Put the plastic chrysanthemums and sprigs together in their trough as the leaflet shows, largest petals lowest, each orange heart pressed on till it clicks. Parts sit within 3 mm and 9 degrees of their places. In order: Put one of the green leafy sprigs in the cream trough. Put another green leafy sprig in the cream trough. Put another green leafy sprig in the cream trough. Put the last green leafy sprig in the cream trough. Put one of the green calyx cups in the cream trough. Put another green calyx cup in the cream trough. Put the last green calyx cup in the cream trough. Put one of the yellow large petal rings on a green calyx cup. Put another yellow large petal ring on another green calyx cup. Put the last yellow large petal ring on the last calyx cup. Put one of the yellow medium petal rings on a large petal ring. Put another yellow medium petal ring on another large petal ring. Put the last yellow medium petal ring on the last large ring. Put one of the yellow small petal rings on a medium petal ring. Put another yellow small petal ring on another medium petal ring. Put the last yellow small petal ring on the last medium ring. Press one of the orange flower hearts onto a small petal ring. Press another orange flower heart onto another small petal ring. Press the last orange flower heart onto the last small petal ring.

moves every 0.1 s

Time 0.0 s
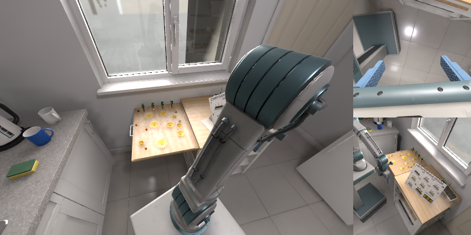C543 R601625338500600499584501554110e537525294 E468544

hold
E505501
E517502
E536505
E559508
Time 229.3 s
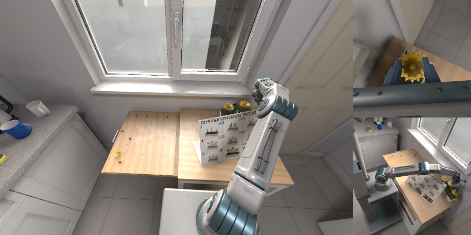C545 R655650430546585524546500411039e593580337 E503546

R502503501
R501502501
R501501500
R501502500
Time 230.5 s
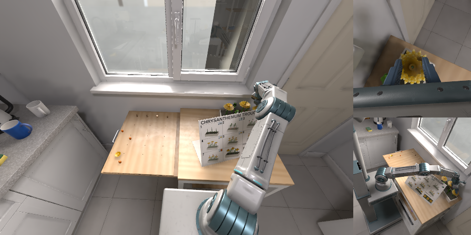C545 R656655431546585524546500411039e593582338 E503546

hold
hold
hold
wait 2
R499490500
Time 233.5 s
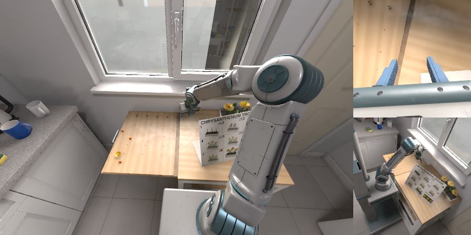C545 R518644397491593536597500526057e561538315 E503546

R434513481498481500500e482510519
R435513481499481499500e480511520
R436514480499481499500e478513522
R436515480499481500500
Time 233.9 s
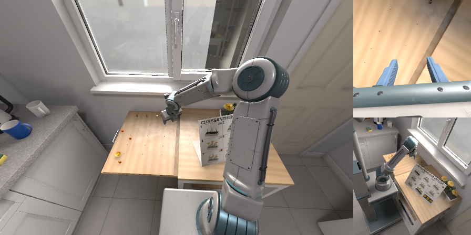C545 R487650388482594529584499554057e552542324 E503546

R436517479499481500500
R437517478499481500500
R438517478499482499500
R438518478499482499500e467525522
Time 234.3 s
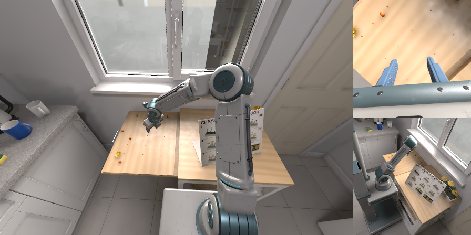C545 R460657378476594522566500575057e539550333 E503546

R437519478499482500500e466528522
R438519478500481500500e464530520
R438518478500481500500
R438520478500482499500
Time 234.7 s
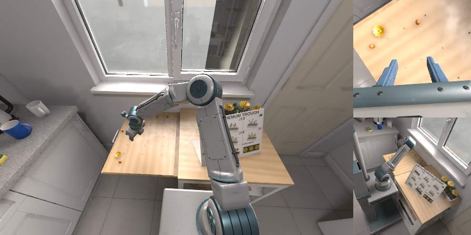C545 R434665369472595514544500590057e524563341 E503546

R439522479500482499500
R441525479500483499500
R446528481500484500500
R459532486500488500500e467541504
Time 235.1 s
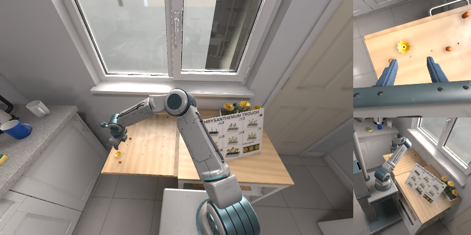C545 R410676360471596506520500598057e505579344 E503546

R474534491500492500500
R489530496
R496522499
R500511501
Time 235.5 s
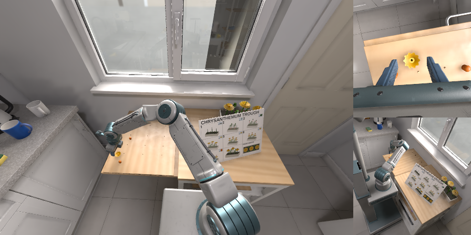C545 R403688357471596504513500599057e497590345 E503546

hold
R501500500
hold
R500501500
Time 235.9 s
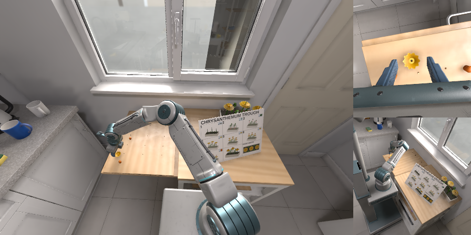C545 R403689357471596504513500599057e497591345 E503546

R499508499
R498517498
R498520499500499500500
R499517499
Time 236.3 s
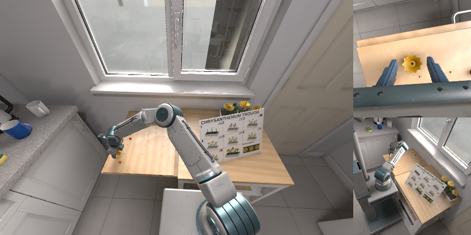C545 R402696357471596504513500599057e495594345 E503546

R500510500
R501505500
hold
hold
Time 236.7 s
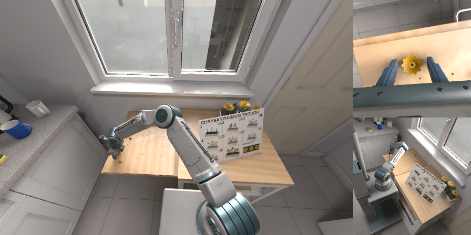C545 R402698357471596504513500599057e494596345 E503546

R500500500500500500460
R500500500500500500460
R500500500500500500460
R500499500500500500490
R500499500500500500490
R500500500500500500490
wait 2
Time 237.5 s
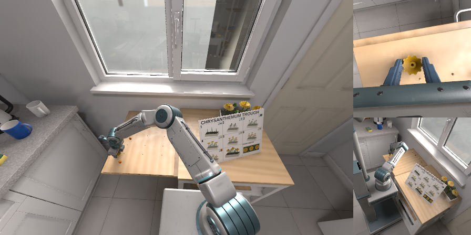C545 R402698357471596504513500599039e494596345 E503546

hold
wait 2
R501490500
R502479500500501500500
R510469503500503500500
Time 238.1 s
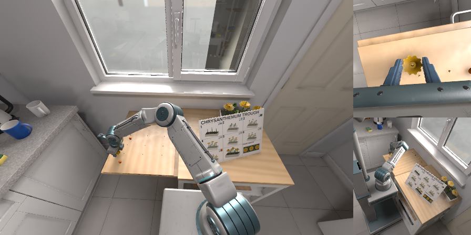C545 R403692357471596504514500599039e495593345 E503546

R521464507500505500500e523470502
R536463512500509500500e534464503
R549466516500513500500
R556471519499514500500
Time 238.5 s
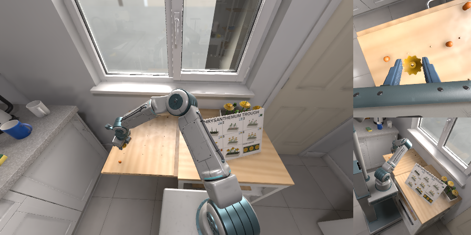C545 R419678362471595509528499596039e508578345 E503546

R559474520499515500500
R560476521499515499500
R560477520500515499500e543468490
R561478520500516499500e543472488
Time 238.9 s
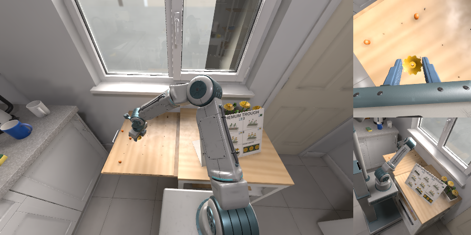C545 R443668371474595514548500588039e526562342 E503546

R561479520500516500500
R560479520500515500500
R560479520500515500500
R561479520499516499500
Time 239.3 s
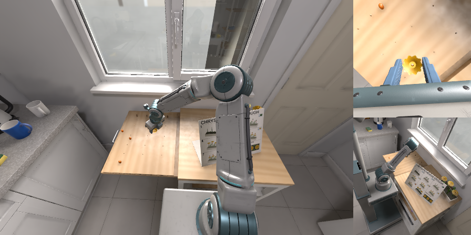C545 R469658380478595520566500575039e543551334 E503546

R561480520499516499500e535483481
R560480520500516500500e534486481
R561481520500516500500
R561482519500515500500
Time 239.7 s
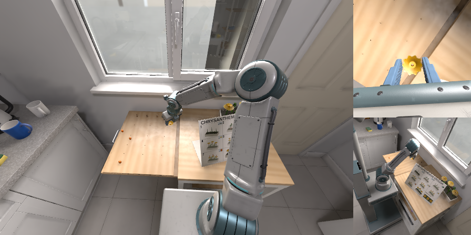C545 R494650389483596524582500557039e557545326 E503546

R561482520500515500500
R561483521500516499500
R562484521500516499500e522496485
R562485521500516500500e523499488
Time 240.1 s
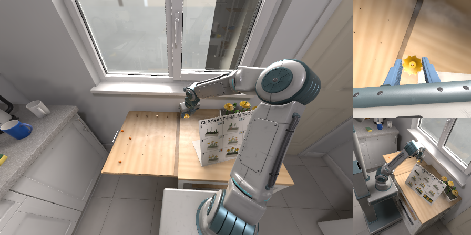C545 R520643397489596527593500537039e567541318 E503546

R563486521500516500500e521500490
R562487521500516500500e517501492
R562488521500516500500e516503494
R562488521500516500500e516505496
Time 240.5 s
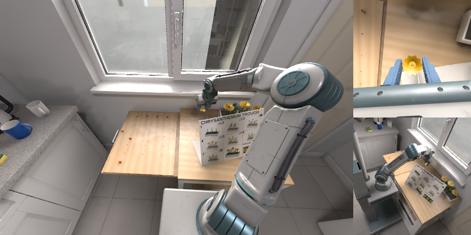C545 R547638406495596529599501515039e575542315 E503546

R563489521500515499500e515507499
R563489521500516499500e515509502
R562489521501516500500
R563490521501516500500
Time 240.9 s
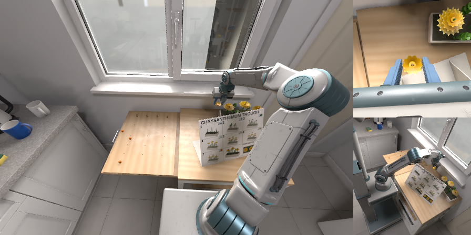C545 R573633415502596529600501492039e582546315 E503546

R563490521500516499500
R563491521500516499500
R562491521501516500500
R563492520501516500500e515526517
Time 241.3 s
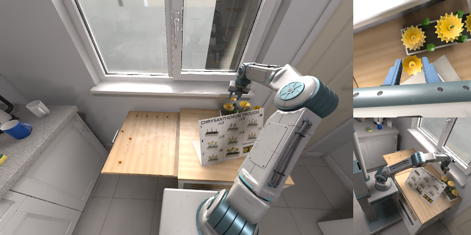C545 R596630423508596528596501472039e587553320 E503546

R563494521500516499500e514531521
R560499520500515499500e511535525
R553505519501513499500
R540516513501510499500
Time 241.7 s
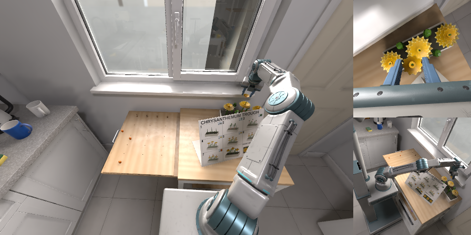C545 R621630431514596526588500452039e592568330 E503546

R526524508501507499500
R512525504
R503519502500501500500
R499511500
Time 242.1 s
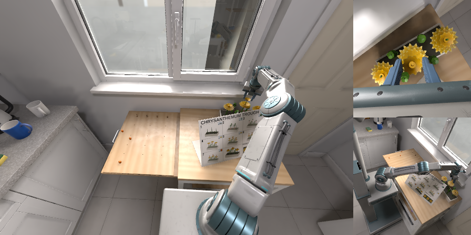C545 R628640433516596525584500446039e593575334 E503546

hold
R500500500
hold
hold
R500502500
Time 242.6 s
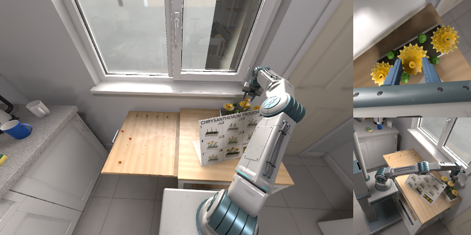C545 R628640433516596525584500446039e594576334 E503546

R501504500
R501506501
R501506501
R501505502
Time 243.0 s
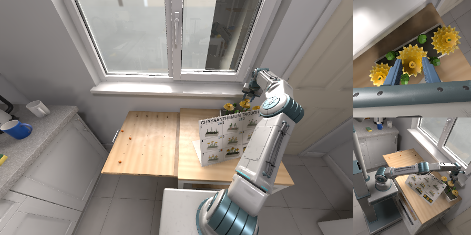C545 R628643434516596525584500446039e594577335 E503546

hold
R501502501
hold
R501502500
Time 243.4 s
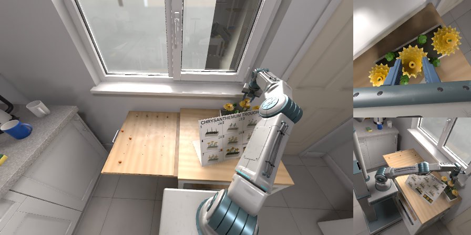C545 R629643434516596525584500446039e594578335 E503546

R500504500
R500506500
R501507501
R501506501
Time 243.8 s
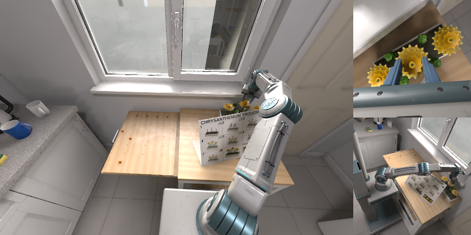C545 R629645434515596525584500446039e594578336 E503546

R500506501
R500506501
R500505500501500500510
hold
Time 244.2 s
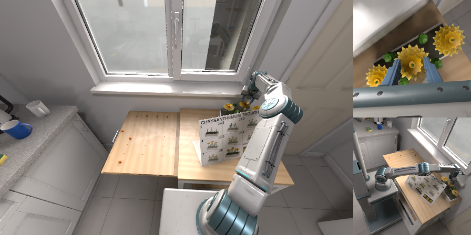C545 R629648434516596525584500446049e594578335 E503546

R500501500500500500500
hold
hold
R500500500
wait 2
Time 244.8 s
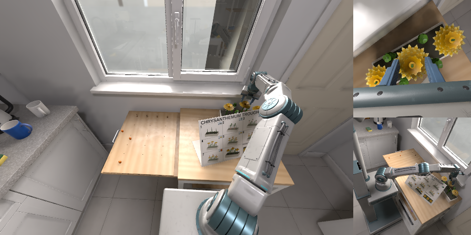C545 R629648434516596525584500446049e594579335 E503546

R500490500
R498479499
R490471496500498500500
R480471492500496500500
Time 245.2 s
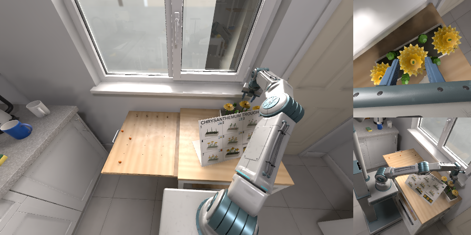C545 R627641434515596525585500447049e593575334 E503546

R464478485499492500500e495466479
R449488479499489500485e493461474
R439497476498488501500e490462474
R436502474498488501500e487466477
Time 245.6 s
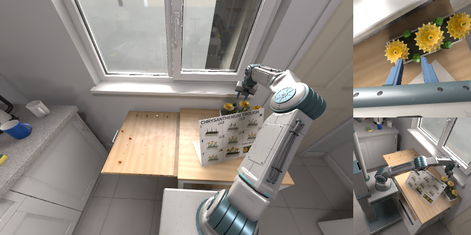C545 R608634426512596526591500459034e590559325 E503546

R435506474498487501500
R435507474498487501500
R434507475498486501500
R435508475498487501500
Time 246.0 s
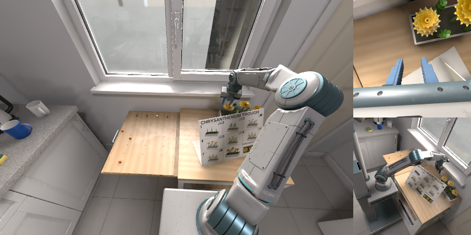C545 R584636416507596526597500475034e583548317 E503546

R436508474498487501500e484485491
R436508474498487500500e484487493
R436509475498487500500e483489496
R435510475498487501500
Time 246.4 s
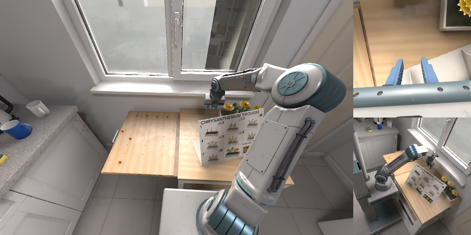C545 R553640404501597524600499497034e575542314 E503546

R436511475498487501500
R437511475499487500500
R436511475499487500500
R436512475498486500500e480500509
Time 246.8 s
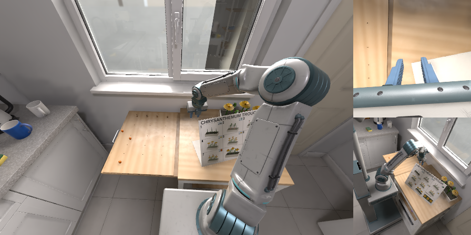C545 R526645393497597523599499516034e565539315 E503546

R437513475498487500500e480503512
R438513475498487500500e477504514
R437513475499487500500e474505515
R437514475499487500500
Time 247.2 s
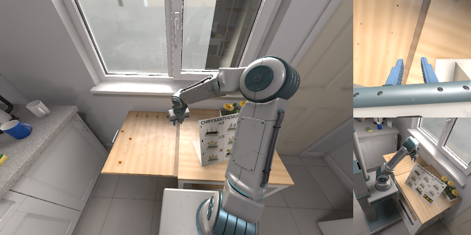C545 R500650383493598519594500534034e555541321 E503546

R437515475499487500500
R437515474499487500500
R438516474499487500500
R439516474499487500500e465517518
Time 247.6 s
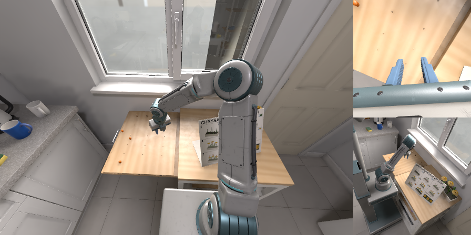C545 R474657372491598516586500551034e541545328 E503546

R439517474499487500500e463520518
R439517474499487500500e460522516
R438518474499487499500e456523513
R438518474499487499500e455526510
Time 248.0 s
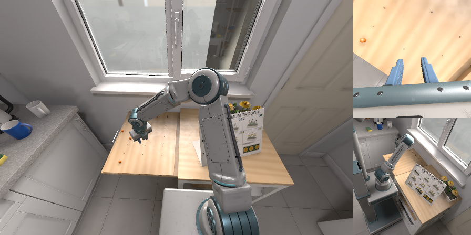C545 R448664360489599513575500566034e524554335 E503546

R439519474500487500500e454528508
R440521474500488500500
R442524475500488500500
R445528477499489500500
